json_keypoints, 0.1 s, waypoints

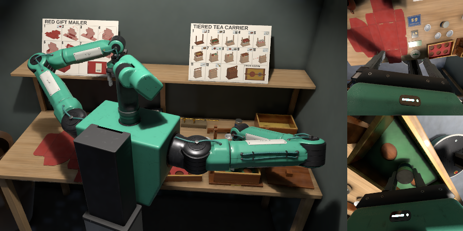R 439 -355 842, 0 0 -100, -97 23 0, 43. L 423 251 1183, 0 0 -100, 0 -100 0, 110. Base. Camera -713 -457 1868, 78 30 -55, 36 -93 1
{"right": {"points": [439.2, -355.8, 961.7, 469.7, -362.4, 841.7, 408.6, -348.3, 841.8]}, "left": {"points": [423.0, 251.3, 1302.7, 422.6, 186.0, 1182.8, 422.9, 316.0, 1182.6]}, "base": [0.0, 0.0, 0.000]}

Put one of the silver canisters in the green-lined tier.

{"right": {"points": [439.7, -354.7, 958.3, 465.7, -361.5, 838.3, 413.0, -349.1, 838.4]}, "left": {"points": [423.2, 252.2, 1302.5, 422.9, 186.9, 1182.6, 423.1, 316.9, 1182.3]}, "base": [0.2, 0.5, -0.001]}
